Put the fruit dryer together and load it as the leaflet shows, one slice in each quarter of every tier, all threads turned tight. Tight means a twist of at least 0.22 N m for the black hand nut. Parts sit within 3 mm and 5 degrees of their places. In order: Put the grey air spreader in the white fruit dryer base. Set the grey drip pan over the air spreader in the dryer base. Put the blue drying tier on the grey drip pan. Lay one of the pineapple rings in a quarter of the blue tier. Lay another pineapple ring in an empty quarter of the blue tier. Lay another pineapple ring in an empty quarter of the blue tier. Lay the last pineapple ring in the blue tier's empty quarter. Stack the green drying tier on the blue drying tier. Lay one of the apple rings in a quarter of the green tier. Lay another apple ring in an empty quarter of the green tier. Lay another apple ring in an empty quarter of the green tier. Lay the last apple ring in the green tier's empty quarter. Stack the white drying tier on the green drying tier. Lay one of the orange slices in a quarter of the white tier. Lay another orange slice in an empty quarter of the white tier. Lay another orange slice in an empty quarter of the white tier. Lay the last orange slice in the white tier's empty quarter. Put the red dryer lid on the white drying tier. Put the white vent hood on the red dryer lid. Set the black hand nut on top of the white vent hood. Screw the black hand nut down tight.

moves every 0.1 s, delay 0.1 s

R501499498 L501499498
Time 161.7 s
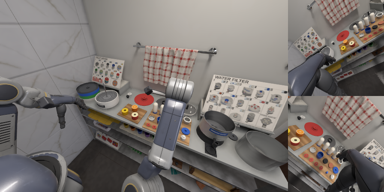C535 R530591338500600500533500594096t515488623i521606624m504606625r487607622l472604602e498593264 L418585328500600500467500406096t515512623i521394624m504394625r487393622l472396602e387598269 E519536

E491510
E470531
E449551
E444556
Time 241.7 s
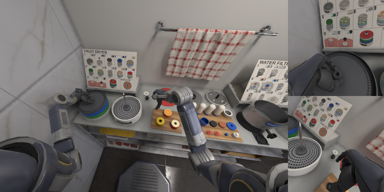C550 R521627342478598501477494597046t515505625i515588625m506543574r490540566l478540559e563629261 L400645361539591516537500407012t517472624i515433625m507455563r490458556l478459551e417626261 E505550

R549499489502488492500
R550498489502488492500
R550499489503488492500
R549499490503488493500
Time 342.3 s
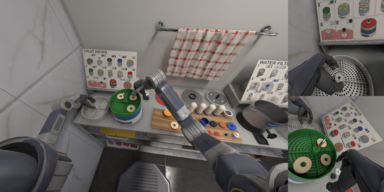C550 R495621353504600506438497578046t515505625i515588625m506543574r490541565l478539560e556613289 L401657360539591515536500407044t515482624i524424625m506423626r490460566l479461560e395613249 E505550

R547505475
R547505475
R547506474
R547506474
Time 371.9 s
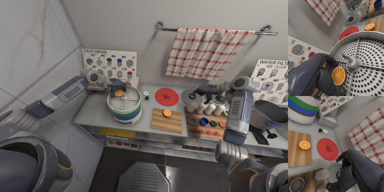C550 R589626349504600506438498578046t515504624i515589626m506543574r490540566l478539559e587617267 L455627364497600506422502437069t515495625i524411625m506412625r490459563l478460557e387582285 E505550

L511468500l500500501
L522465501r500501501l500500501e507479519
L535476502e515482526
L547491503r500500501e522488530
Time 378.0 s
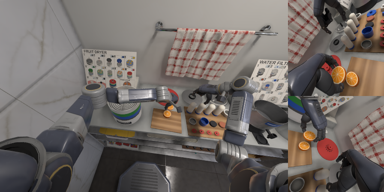C550 R589626349504600506438498578046t515504624i515589626m506543574r490540566l478539559e586617267 L542638345497600507422502437051t515486624i524420625m506420625r490458557l478459552e444580318 E505550

L473459496e475480502
L464466495
L456475495
L452484494e456495489
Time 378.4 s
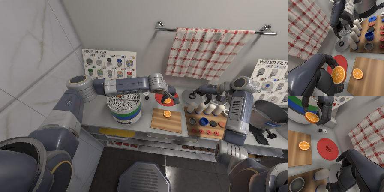C550 R589626349504600506438498578046t515504624i515589626m506543574r490540566l478539559e586617267 L531620344497600507422502437051t515486624i524420625m506420625r490458557l478459552e433572319 E505550

L450489494e454495485
L450492494e455497481
L450493494e454501476
L450494494e455500472
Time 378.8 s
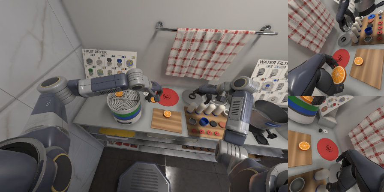C550 R589626349504600506438498578046t515504624i515589626m506543574r490540566l478539559e587617267 L510614341497600507422502437051t515486624i524420625m506420625r490458557l478459552e413570313 E505550

L449497493e457499468
L450499493
L453505494
L458512495
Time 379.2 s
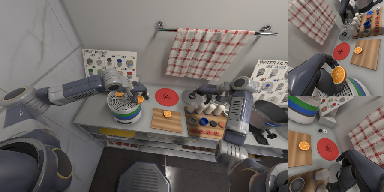C550 R589626349504600506438498578046t515504624i515589626m506543574r490540566l478539559e587617267 L488613339497600507422502437050t515486624i524420625m506420625r490458557l478459552e393570298 E505550

L474523497
L490531498e496515488
L498528499
L500519500
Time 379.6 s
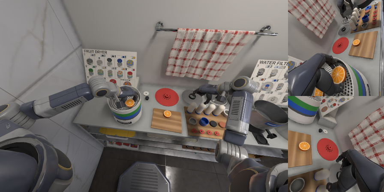C550 R589626349504600506438498578046t515504624i515589626m506543574r490540566l478539559e587617267 L476624338497600506422502437051t515486624i524420625m506420625r490458557l478459552e386578286 E505550

L500509499
hold
hold
hold
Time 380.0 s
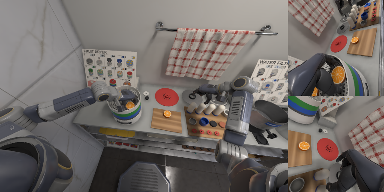C550 R589626349504600506438498578046t515504624i515589626m506543574r490540566l478539559e587617267 L476627338497600506422502437051t515486624i524420625m506420625r490458557l478459552e386579286 E505550

hold
hold
L500500499
L501500499
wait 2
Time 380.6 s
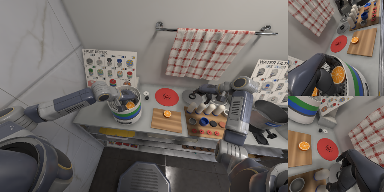C550 R589626349504600506438498578046t515504624i515589626m506543574r490540566l478539559e587617267 L476628338497600506422502437051t515486624i524420625m506420625r490458557l478459552e386579286 E505550

hold
R491503498 Lt501497500i500502500m500501500
R481508497 Lt499500500i500501500m500501500
R470513497 Lt500502500i500498500m500498500
R463517496 Lt500503500i500497500m500497500
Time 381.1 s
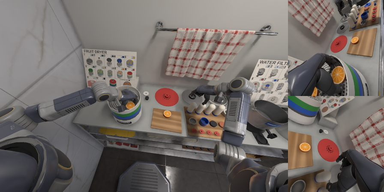C550 R585628349504600506438498578046t515504624i515589626m506543574r490540566l478539559e585619266 L476628338497600506422502437052t515487624i524420625m506420625r490458557l478459552e386579286 E505550

R459519495 Lt500503500i500496500m500496500
R457519495 Lt500507500i500493500m500493500r500500502l500500502
R456519496 Lr500502503l500501504
R457520496 L500498499r500501506
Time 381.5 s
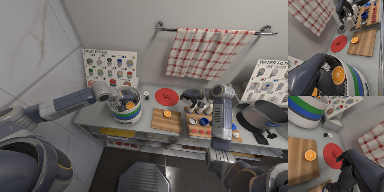C550 R568636347505600506438498578046t515504624i515589626m506543574r490540566l478539559e576625261 L476628338497600506422502437060t515491624i524415626m506415625r490458558l478459552e386579286 E505550

R458520496 L500489499l500500503
R459522495 L498478499r500500504l501501503
R467527496 L490468498l501501503
R478530497 L480465497r500500502e489478489
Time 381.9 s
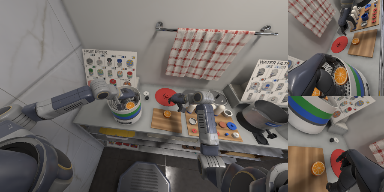C550 R547647346505600505437499578046t515504624i515589626m506543574r490540566l478539559e566630255 L475621338497600507422502437068t515495624i524412625m506411625r490460564l478460558e384575286 E505550

R488526498 L466476497e482486473
R496519498 L454490498e480496461
R499510498 L449497501499497500500
L448499506499495499500
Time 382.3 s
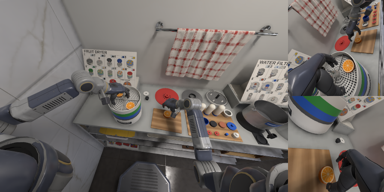C550 R542657346504600505438499578046t515504624i515589626m506543574r490540566l478539559e564631252 L462613337497600507422502437068t515495624i524412625m506411625r490460566l479461559e378571275 E505550

L450499512499492499500
L452499517498490499500e496499483
L454498520497489499500e497495491
L454497521498488499500e499496496
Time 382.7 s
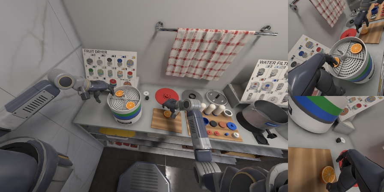C550 R542658346505600506438498578046t515504624i515589626m506543574r490540566l478539559e564631252 L439612343498600504430502429068t515495624i524412625m506411625r490460566l479461559e375573262 E505550

L455497520498488499500e499498497
L458498518498489500500e500499501
R501500499 L468498514499492500500e500498503
L479498509500495500500e500498502
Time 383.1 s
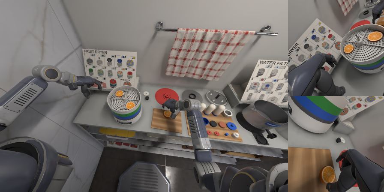C550 R542658345505600506438498578046t515504624i515589626m506543574r490540566l478539559e564631251 L419612352500600500443500418068t515495624i524412625m506411625r490460566l479461559e374572260 E505550

L490499504500497500500
hold
L501499499
hold
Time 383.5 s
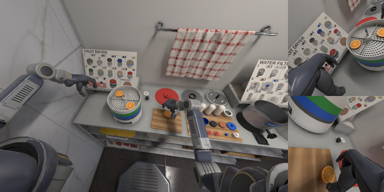C550 R542658346505600506438498578046t515504624i515589626m506543574r490540566l478539559e564631251 L413612355500600500448500415068t515495624i524412625m506411625r490460566l479461559e374572261 E505550

hold
hold
hold
L502499498
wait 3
